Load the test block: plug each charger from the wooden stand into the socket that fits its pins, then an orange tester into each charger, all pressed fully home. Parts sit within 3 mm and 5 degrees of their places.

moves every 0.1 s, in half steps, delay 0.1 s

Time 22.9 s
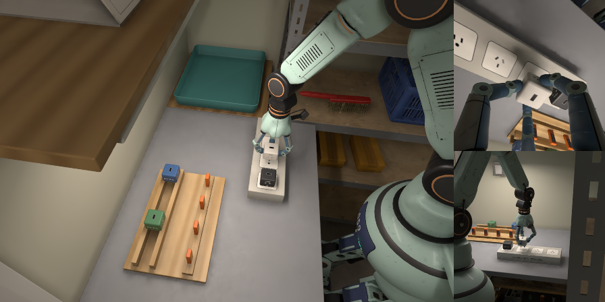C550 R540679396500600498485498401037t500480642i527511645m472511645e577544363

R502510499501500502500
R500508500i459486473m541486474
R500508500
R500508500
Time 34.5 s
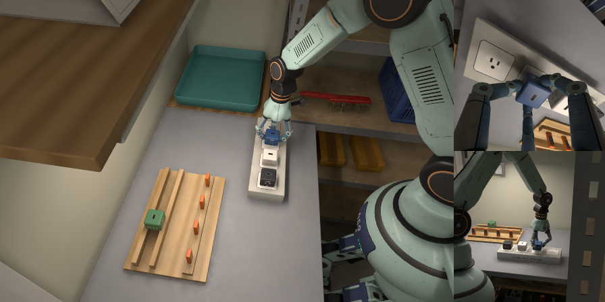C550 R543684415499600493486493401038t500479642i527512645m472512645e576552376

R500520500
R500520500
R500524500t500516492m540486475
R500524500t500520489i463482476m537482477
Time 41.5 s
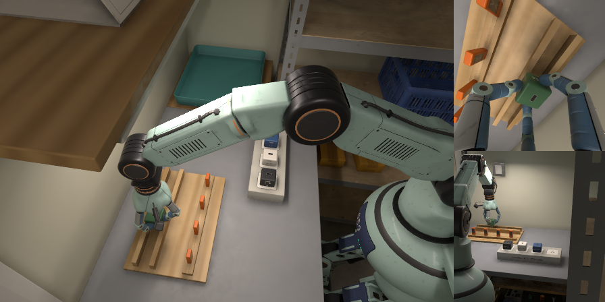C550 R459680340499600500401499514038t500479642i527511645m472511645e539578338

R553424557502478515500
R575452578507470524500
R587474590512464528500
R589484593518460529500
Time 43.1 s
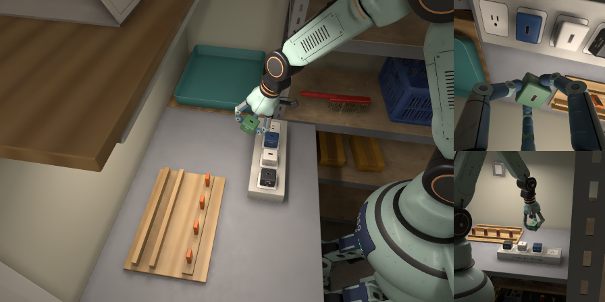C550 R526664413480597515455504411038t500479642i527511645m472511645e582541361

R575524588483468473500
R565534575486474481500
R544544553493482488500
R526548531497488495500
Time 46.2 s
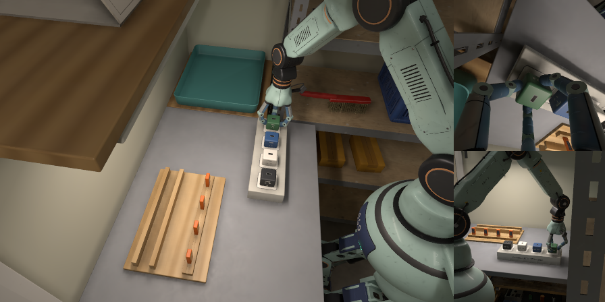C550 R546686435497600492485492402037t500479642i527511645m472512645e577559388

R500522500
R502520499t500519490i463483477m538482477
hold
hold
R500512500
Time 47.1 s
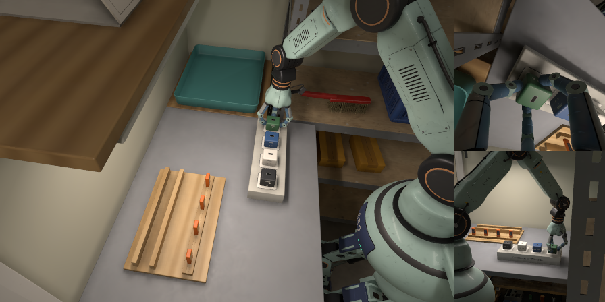C550 R546686435497600492485492401037t500480642i527510644m472511645e577559388

hold
R500498500t500515493i471487485m530487485
R500500500t500505498i489495497m511495497
Rt500499500i501500500m499500500
R502496499t500497500i502501500m498501500
R502478499t500496500i503502500m497502500
R497458495503500501500t500485502i508508500m493508500
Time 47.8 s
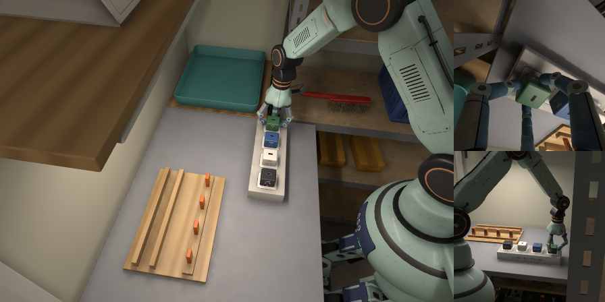C550 R546685435497600492485492402043t500477643i529511645m469511646e577559388

R478444476508500505500t500484503i507509501m493510500
R456438450515500510500t500488503i504507501m497506501
R438450428528502518500t500494502m500503501
R428468415533502524500
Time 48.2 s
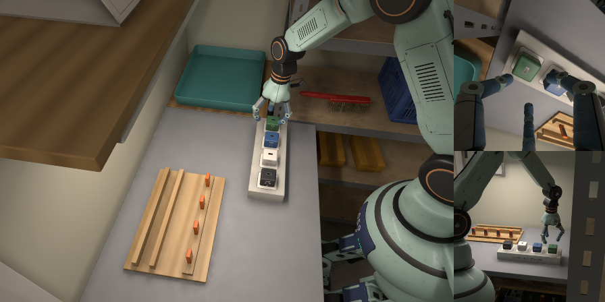C550 R539673428492600502484501401065t500461646i536520646m463520646e579550378

R421482412526500524500
R418490412514500519500
R418496414501500513500
R417500413494498506500
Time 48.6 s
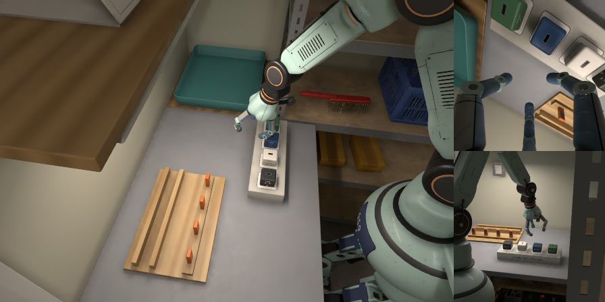C550 R519669407476595518482514403066t500459646i536520646m464521647e578542360

R418504414487498494500
R413510415480498482500
R416516420479500473500
R421520424481500469500
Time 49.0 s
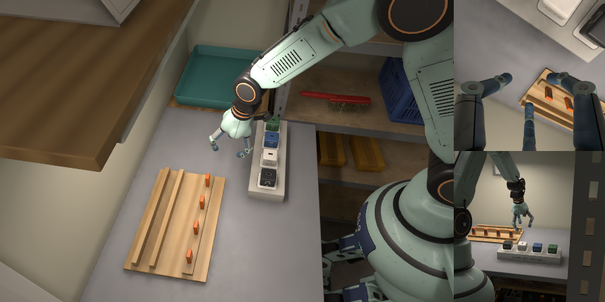C550 R504671390484598508484506401066t500459646i536520646m464521647e571546356

R436522436487500478500
R452524452492500486500
R474524473
R492522491
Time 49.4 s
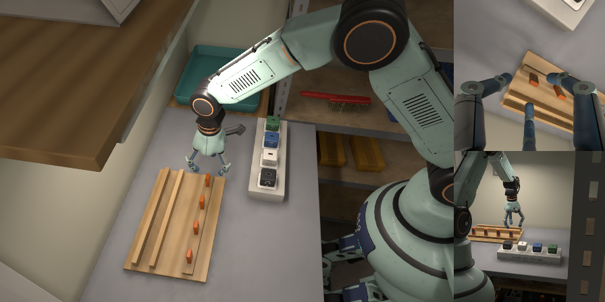C550 R491676377500600501484501401066t500459646i536520646m464521647e557557354

R499514498
hold
hold
hold
R499514498499498498500t500512500i490495500m510494500
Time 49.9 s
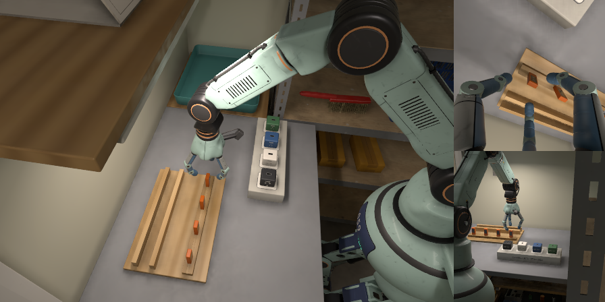C550 R491678376500600500484500401066t500459646i536520646m464521647e555560354

R496530498
R496540498500498500500t500512500i490494500m511494500
R496540498t500512500i490494500m511494500
R499532498t500512500i490494500m511494500
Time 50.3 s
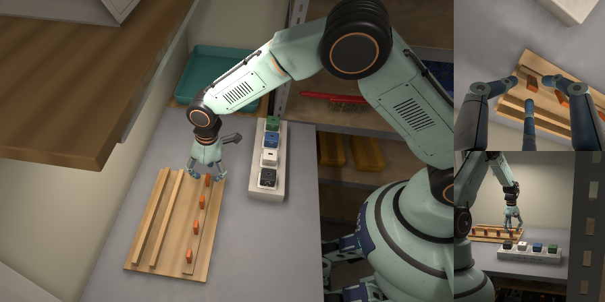C550 R490685376501600500486500401041t500472647i525515646m475515647e551564355

R500520500t500512500i490494500m511494500
R500510500t500511500i490494500m511493500
Rt500505500i491495500m505497499
Rt500504500i495497500m505497499
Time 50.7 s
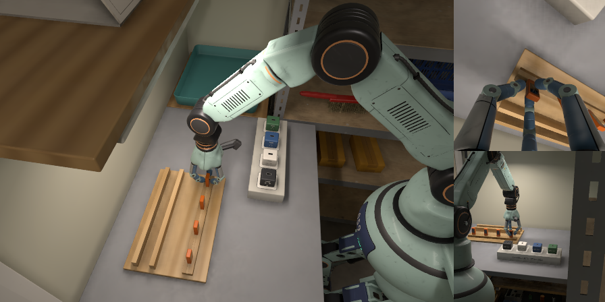C550 R490689376500600500486500401016t500486647i515509647m486508647e550566356

Rt500503498i497498498m505497497
Rt500510495i489494493m514493493
Rt500515491i482490487m520489487
Rt500515492i480489487m520489487
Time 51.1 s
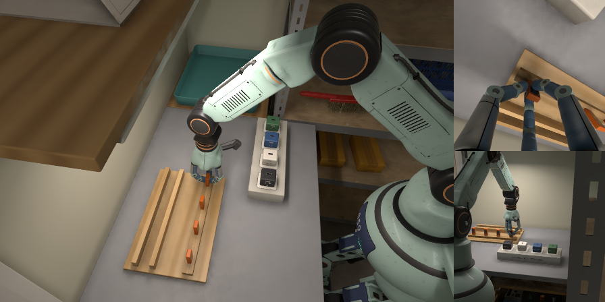C550 R490689376500600500486500401007t500490646i512506646m489506646e550566356

Rt500510495i482492489m518492489
Rt500503499i485496492m516496492
hold
Ri484497492m517497491
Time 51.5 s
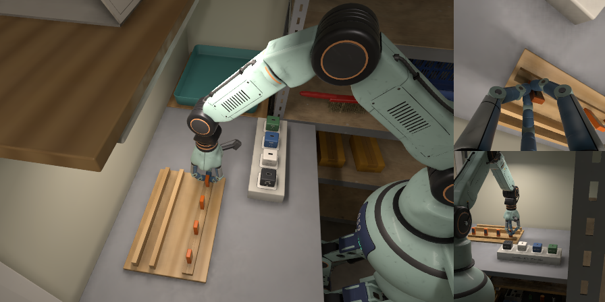C550 R490689376500600500486500401002t500495644i511503645m490503646e550566356

Ri485498492
R500496500t500502499i485498493m516498492
R500478500
R503456501501502502500t500501499
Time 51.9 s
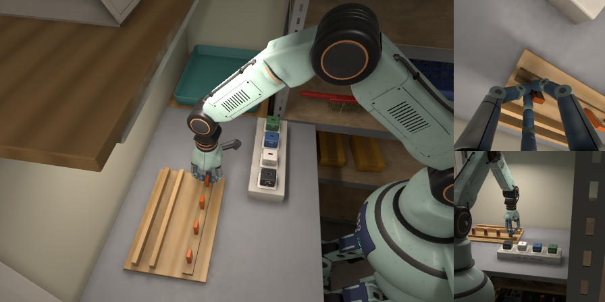C550 R490689376500600500486500401003t500495644i511504645m490503646e550565356

R514426512502516511500
R529410525505532520500i485498492m516498492
R550416544508544533500i484498492
R569436559510550543500t500503499i482497490m519497490
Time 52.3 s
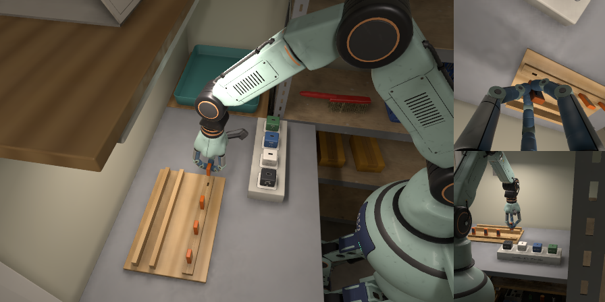C550 R493674379492600503474500404003t500494644i511504645m490503646e560554354

R579460572506558541500i481497490m520497489
R581478575501562532500t500504498i479496488m522496487
R581492580495566522500t500505497i478495487m523495486
R583498583488570512500t500502498i482497490m519497489
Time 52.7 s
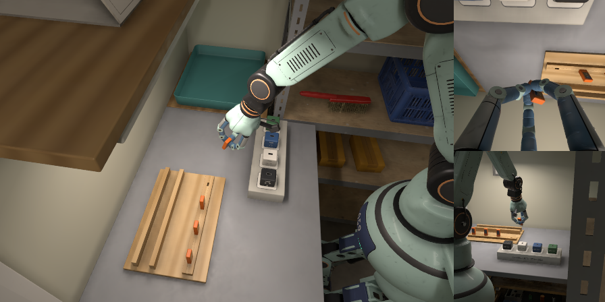C550 R511664396466592518432489428002t500495644i511505645m490504646e581539354

R583502583482570501500t500503498i480497489m521497488
R580506582477566493500i478496488m523496487
R576510583471562480500t500505498i475494485m525495485
R572512580466556471500m526495484
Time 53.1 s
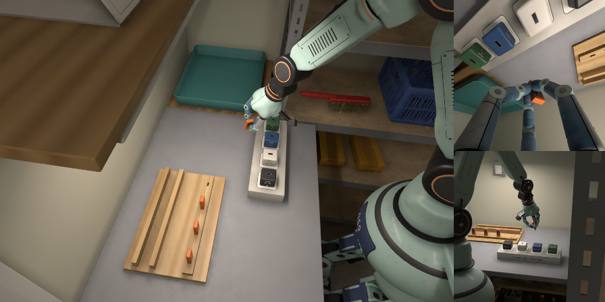C550 R529664414477595519405482473002t500495643i511505645m490504646e584540361

R569512575468548470500i476495486m525495485
R563510569474540473500t500503498i477496487m524496486
R551510553484528482500t500502499i478497488m523497487
R537514538492518491500t500498501i481499491m519499490
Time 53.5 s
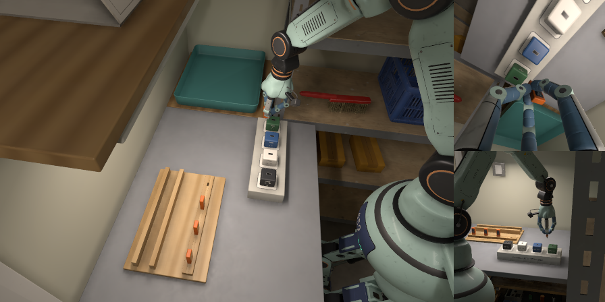C550 R542666428497600503400497507002t500496643i511505645m490504646e582546372

R520516521t500497501i484499492m517499491
R506516506t500497501i485499493m516499492
R498510501t500504497i489495494m512495493
R497506499t500507496i486493492m515493491
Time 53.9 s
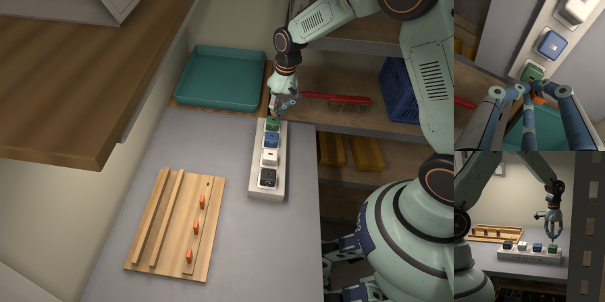C550 R547670433501600499401502515004t500493644i511505645m490504646e581549378

R500502500t500509495i483492490m518492489
hold
hold
Rm518494489
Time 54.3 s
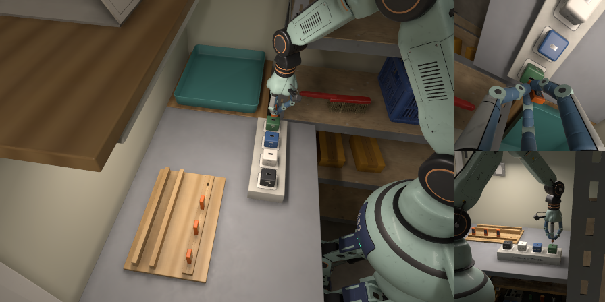C550 R547670433502600500401502514002t500495643i511503645m490502645e581549378

Ri482494490
R502502499501500506500t500507496
R504506500502500511500
R507506500501498513500
R505506501502498515500
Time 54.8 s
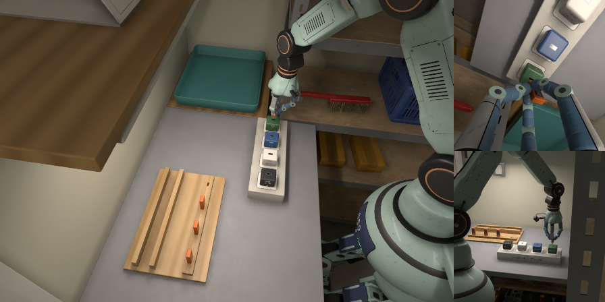C550 R548671433496600500401496514002t500495643i511504645m490502645e582548377

R505504501502498515500
R505504501502498515500
R507506500501498513500
R505506501503498512500
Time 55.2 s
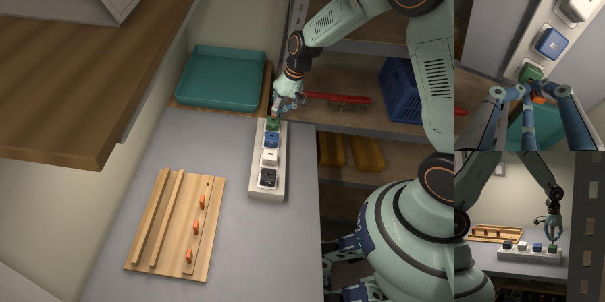C550 R549672433485599502402485513002t500495643i511504645m490502645e585547378

R503508501502500508500
R502510499m519495489
R500512500
R500514500
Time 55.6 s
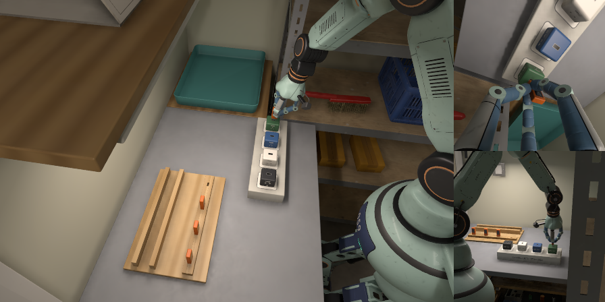C550 R549674433480598503403480512002t500495643i511504645m490503645e586547379

R500514500i481494489m520494489
R498516501t500509495i479493487m522493487
R498516501
R497516499i479494488
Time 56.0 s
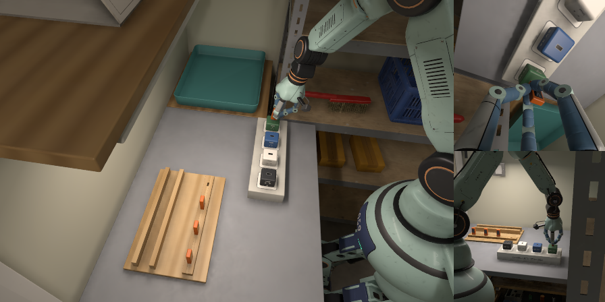C550 R549676433480598503403480512001t500495643i511503644m490502645e586548380

R497518499m522494487
hold
Ri481492488m520492487
hold
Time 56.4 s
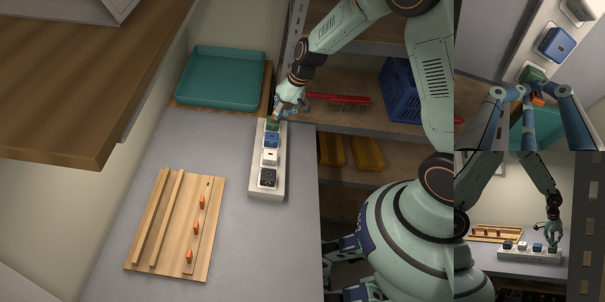C550 R550677433480598503403480512001t500496643i511503644m490502645e585548380

hold
R497506499
R497502499
R498500501
R498498501
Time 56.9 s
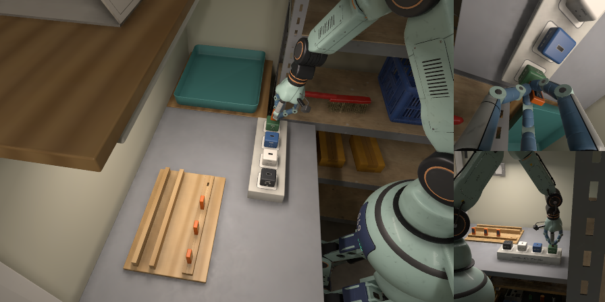C550 R549677433480598503403480512001t500496643i511503644m490502645e585548380

hold
hold
R500498500
hold
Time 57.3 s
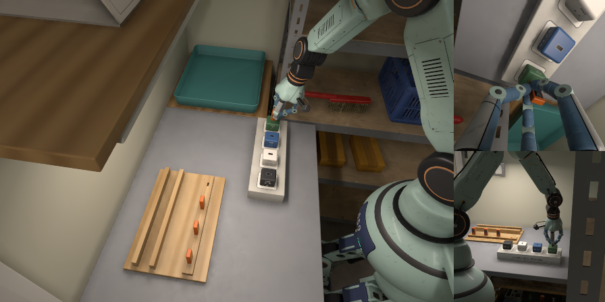C550 R549676433481598503403480512001t500496643i511503645m490502645e585548380

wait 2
R500500500t500505497i489496494m511496494
R500498500t500499500i499500500m501500500
R500480500t500498500i502501500m498501500
R497458495500498500500t500496500i503502500m497502500
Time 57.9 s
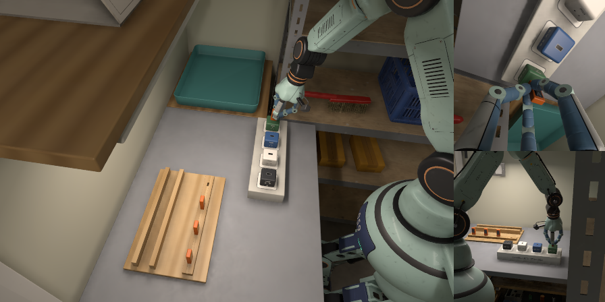C550 R549676433481598503403480512004t500495643i513504645m489503646e585548380

R482436474507490500500t500487502i509506500m491506500
R463432450514480501500t500474503i519514501m479515500
R445446428523470503500t500471502i521515501m476518500
R432464415528464504500t500479501i514510501m484512500
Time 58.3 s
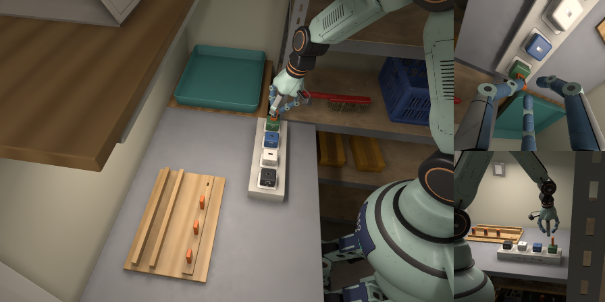C550 R543662426479597509402479500038t500475646i525513646m475512646e588541369

R427476406531456505500t500489500i507505500m493505500
R425484403529452506500
R426492405521448504500i501501500
R427496406516446500500
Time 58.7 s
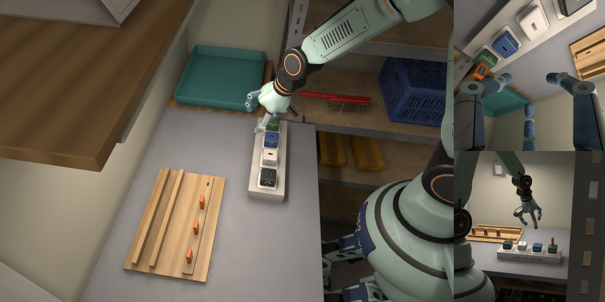C550 R527658406471593521409480463066t500459646i535520646m464520646e590535353

R424498406512444497500
R423500404510442494500
R422502407504442488500
R421506408501444478500
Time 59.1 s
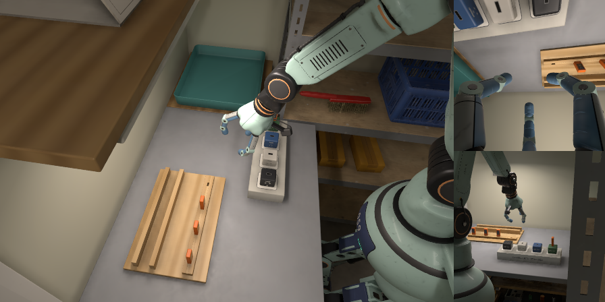C550 R510657385466593516434489426066t500459646i536520646m464520646e587535348

R422518409496448470500
R423530411494450464500
R432548422492456463500
R441562433492464467500
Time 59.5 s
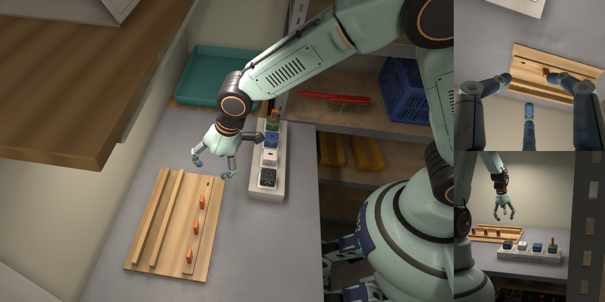C550 R493664362489599503469499405066t500459646i536520646m464520646e566547346

R460566457496474479500
R478564476497482488500
R492548491497490495500
R499530498500496500500
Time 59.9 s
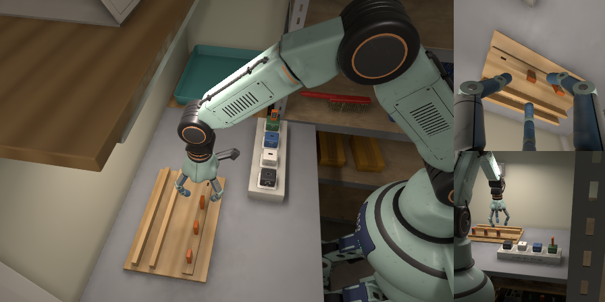C550 R487677356501600500484500401066t500459646i536520646m464520646e553559345

R501514502501498502500
hold
hold
R500500500
R500502500t500505500i495497500m505498500
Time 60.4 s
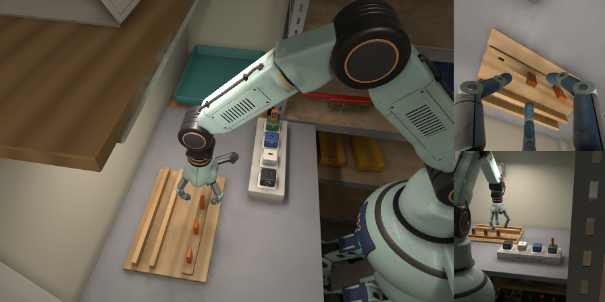C550 R487679356500600500485500401066t500459646i536520646m464520646e553559345

R499514503498498501500t500511500i490494500m510495500
R499528503t500511500i490494500
R499536503500498500500t500511500i490494500m509494500
R499536503t500511500i490494500m509494500
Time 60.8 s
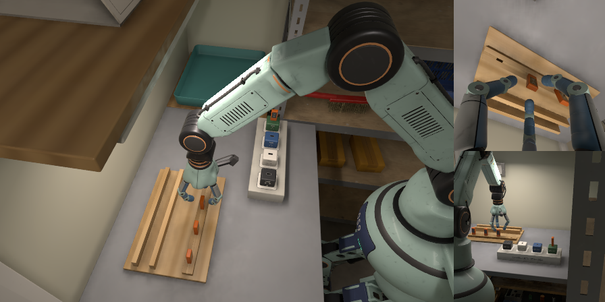C550 R487684356500600500486500401043t500471646i525514646m474515646e551562346

R500528500t500511500i490494500m509495500
R500518500t500511500i490494500m510495500
R500510500t500511500i490495500m510495500
Rt500504500i495498500m509495500
